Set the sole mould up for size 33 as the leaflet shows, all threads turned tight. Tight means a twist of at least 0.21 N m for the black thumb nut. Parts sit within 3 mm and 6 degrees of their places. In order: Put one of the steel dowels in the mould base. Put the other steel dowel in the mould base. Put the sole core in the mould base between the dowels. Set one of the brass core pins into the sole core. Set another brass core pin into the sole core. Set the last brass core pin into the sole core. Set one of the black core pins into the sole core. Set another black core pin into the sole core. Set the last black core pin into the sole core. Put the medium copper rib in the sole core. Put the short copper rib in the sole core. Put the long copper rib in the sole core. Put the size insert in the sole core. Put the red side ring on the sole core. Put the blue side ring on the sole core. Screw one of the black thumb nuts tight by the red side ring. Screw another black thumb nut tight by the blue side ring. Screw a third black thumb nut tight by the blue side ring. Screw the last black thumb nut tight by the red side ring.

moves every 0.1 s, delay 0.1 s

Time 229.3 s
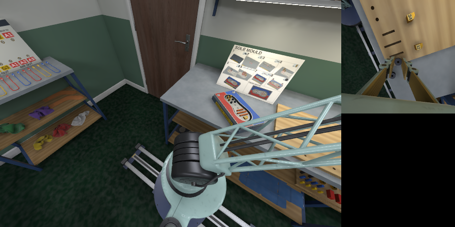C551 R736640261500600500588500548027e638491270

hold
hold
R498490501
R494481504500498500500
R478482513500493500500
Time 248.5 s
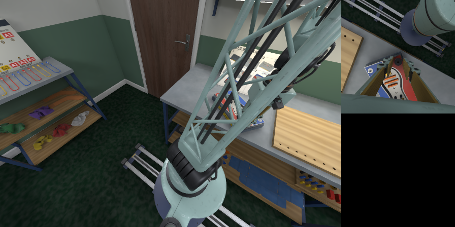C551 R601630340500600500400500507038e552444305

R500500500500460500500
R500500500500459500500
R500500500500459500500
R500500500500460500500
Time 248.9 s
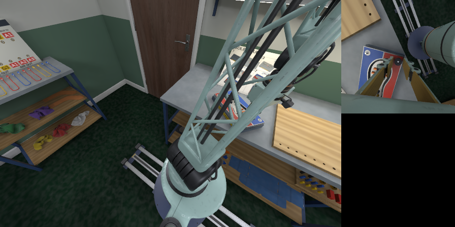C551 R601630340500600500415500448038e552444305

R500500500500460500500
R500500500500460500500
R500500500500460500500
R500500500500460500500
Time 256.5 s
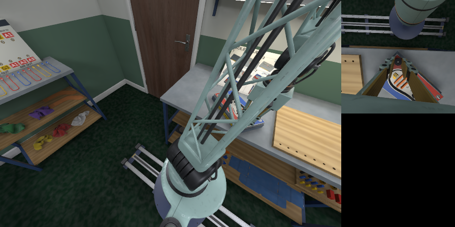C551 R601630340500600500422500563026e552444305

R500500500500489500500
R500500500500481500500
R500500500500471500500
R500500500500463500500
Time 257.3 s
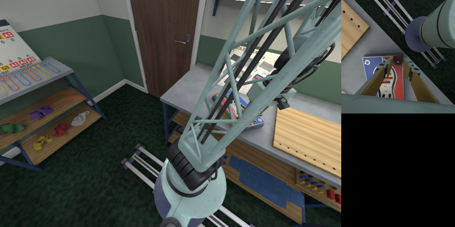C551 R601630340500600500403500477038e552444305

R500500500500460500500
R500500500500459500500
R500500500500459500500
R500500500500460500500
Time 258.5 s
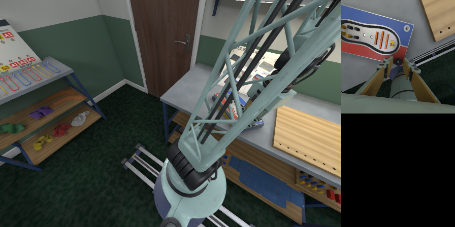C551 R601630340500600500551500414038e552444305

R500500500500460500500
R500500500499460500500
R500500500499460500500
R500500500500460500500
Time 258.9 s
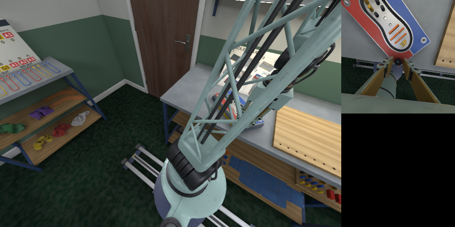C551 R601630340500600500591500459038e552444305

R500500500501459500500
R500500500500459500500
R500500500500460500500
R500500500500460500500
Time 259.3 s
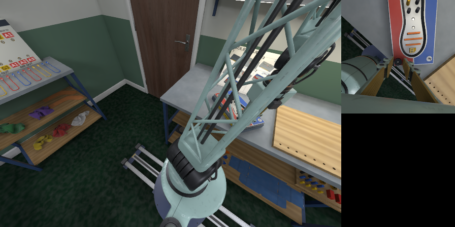C551 R601630340500600500598500521038e552444305

R500500499500460500500
R500500500500460500500
R500500500500460500500
R500500500500459500500
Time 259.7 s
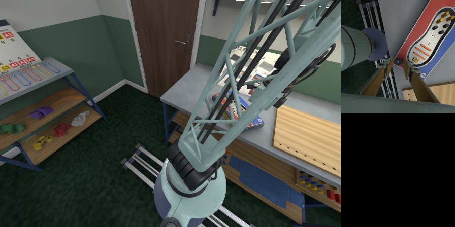C551 R601630340500600500568500574038e552444305

R500500500500459500500
R500500500500460500500
R500500500500460500500
R500500500500460500500
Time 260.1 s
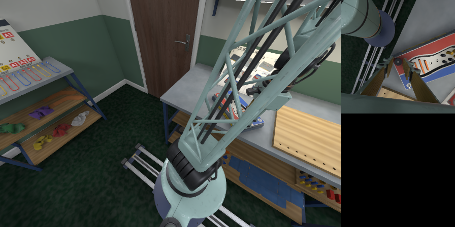C551 R601630340500600500512500599038e552444305

R500500500500460500500
R500500500500466500500
R500500500500482500500
hold
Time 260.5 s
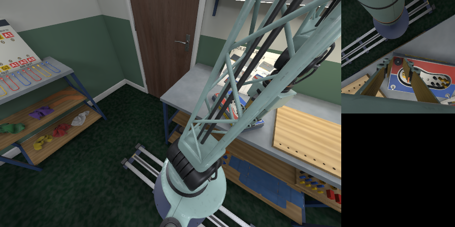C551 R601630340500600500465500594038e552444305

hold
R500500500500506500462
R500500500500512500500
R500500500500519500500
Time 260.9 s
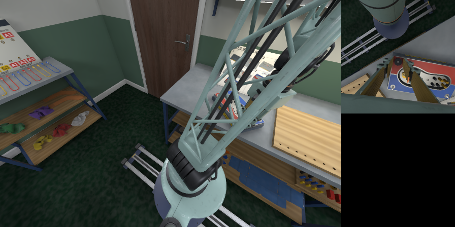C551 R601630340500600500474500596037e552444305

R500500500500525500500
R500500500500531500500
R500500500500537500500
R500500500500539500500
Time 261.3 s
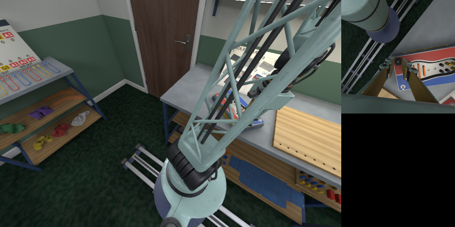C551 R601630340500600500527500596026e552444305

R500500500500540500500
R500500500500540500500
R500500500500540500500
R500500500500539500500
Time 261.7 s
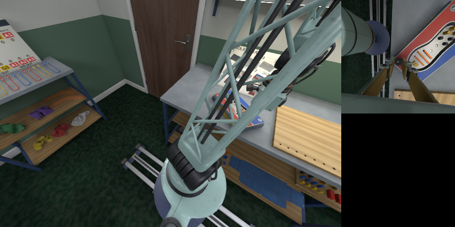C551 R601630340500600500573500569026e552444305

R500500500500539500500
R500500500500540500500
R500500500500540500500
R500500500500539500500
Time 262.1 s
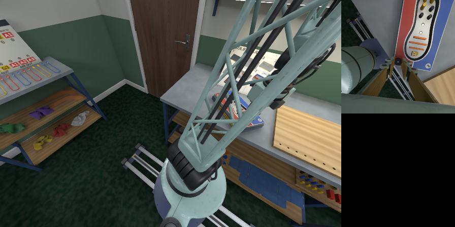C551 R601630340500600500599500515026e552444305

R500500500500539500500
R500500500500540500500
R500500500500540500500
R500500500500539500500
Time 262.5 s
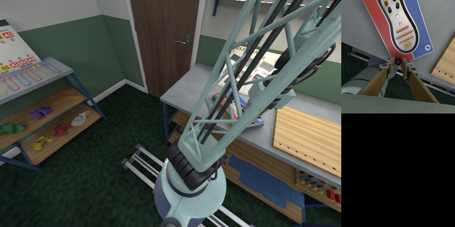C551 R601630340500600500590500455026e552444305

R500500500500539500500
R500500500500540500500
R500500500500540500500
R500500500500539500500
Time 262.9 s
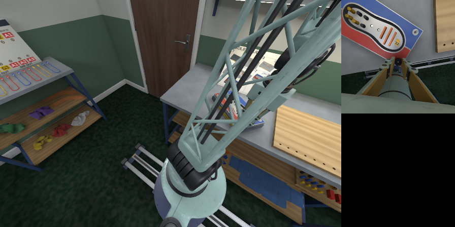C551 R601630340500600500548500412026e552444305

R500500500500539500500
R500500500500540500500
R500500500500540500500
R500500500500539500500
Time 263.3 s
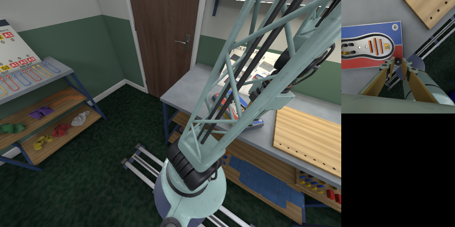C551 R601630340500600500489500401026e552444305

R500500500500539500500
R500500500500540500500
R500500500500540500500
R500500500500540500500
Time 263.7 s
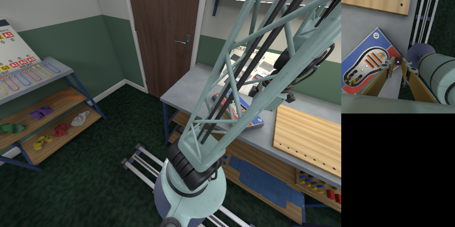C551 R601630340500600500434500425026e552444305

R500500500500540500500
R500500500500539500500
R500500500500539500500
R500500500500540500500
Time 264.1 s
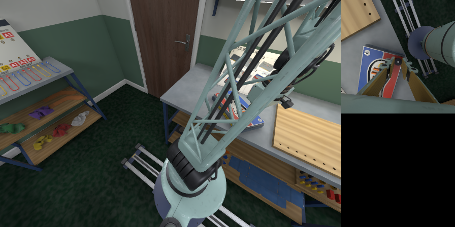C551 R601630340500600500403500476026e552444305

R500500500500540500500
R500500500500539500500
R500500500500539500500
R500500500500540500500
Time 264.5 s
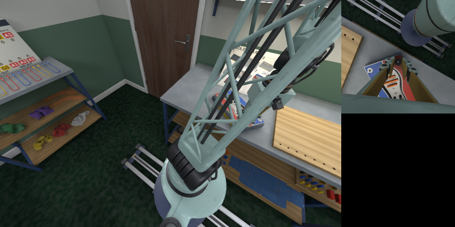C551 R601630340500600500407500535026e552444305

R500500500500534500500
R500500500500518500500
hold
hold
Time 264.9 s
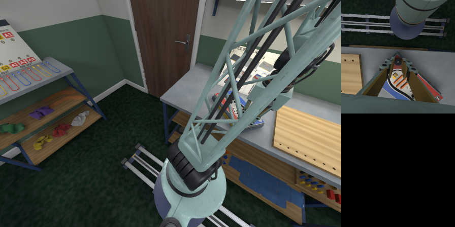C551 R601630340500600500422500563026e552444305

R500500500500498500512
R500500500500495500500
R500500500500489500500
R500500500500481500500
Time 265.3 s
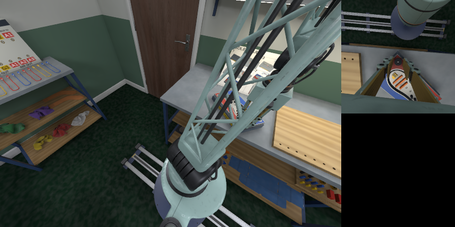C551 R601630340500600500417500556038e552444305

R500500500500471500500
R500500500500463500500
R500500500500459500500
R500500500500459500500
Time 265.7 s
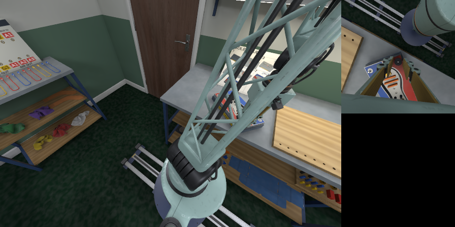C551 R601630340500600500400500507038e552444305

R500500500500459500500
R500500500500459500500
R500500500500459501500
R500500500500459501500
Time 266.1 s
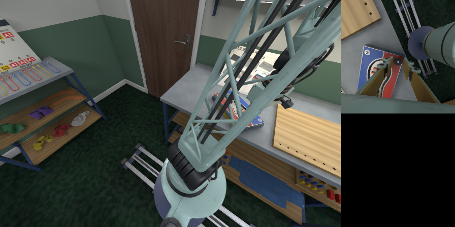C551 R601630340500600500416500446038e552444305

R500500500500459500500
R500500500500460500500
R500500500500460500500
R500500500500459500500
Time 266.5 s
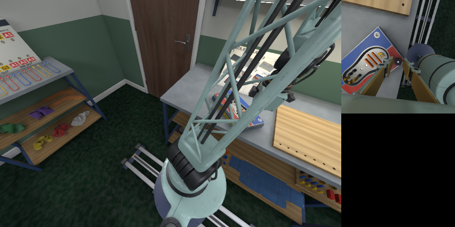C551 R601630340500600500463500407038e552444305

R500500500500460500500
R500500500500461500500
R500500500500461500500
R500500500500461500500
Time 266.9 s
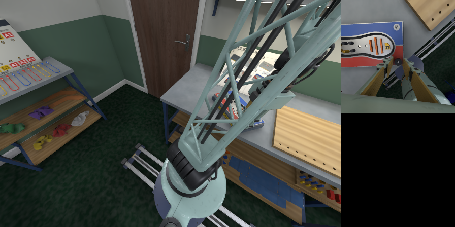C551 R601630340500600500523500403038e552444305

R500500500500461500500
R500500500500461500500
R500500500500462500500
R500500500500462500500
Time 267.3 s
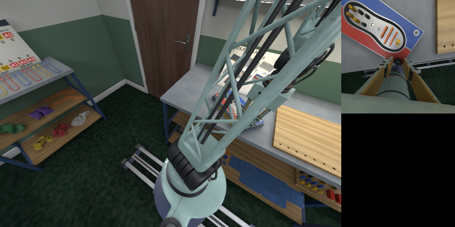C551 R601630340500600500574500433038e552444305

R500500500500461500500
R500500500500461500500
R500500500500461500500
R500500500500461500500
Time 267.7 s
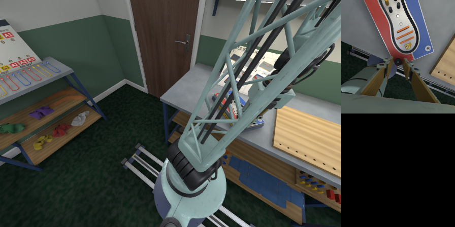C551 R601630340500600500599500486038e552444305

R500500500500461500500
R500500500500462500500
R500500500500462500500
R500500500500461500500
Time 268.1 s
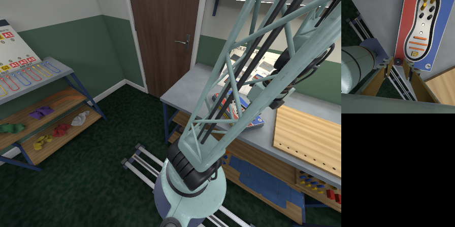C551 R601630340500600500590500544038e552444305

R500500500500466500500
R500500500500481500500
hold
hold
